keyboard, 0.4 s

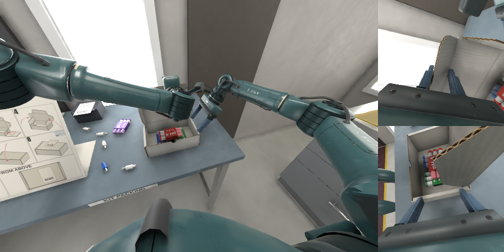R 34 370 448, -57 80 -18, -30 0 96, 88. L -80 214 466, -28 22 93, 7 98 -21, 35. Base. Camera 448, 0 66 75, 100 0 0

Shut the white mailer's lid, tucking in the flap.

L> d6 r64 s22 z18
